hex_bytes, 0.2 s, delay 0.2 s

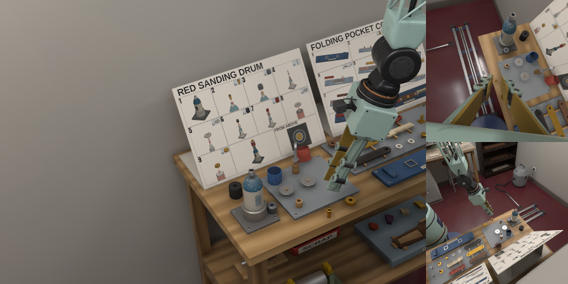R 215 870 1023, -35 94 0, 1 0 100, 26. Camera 994, -6 58 81, 100 10 0

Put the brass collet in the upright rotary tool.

7C0807898800800800D9A
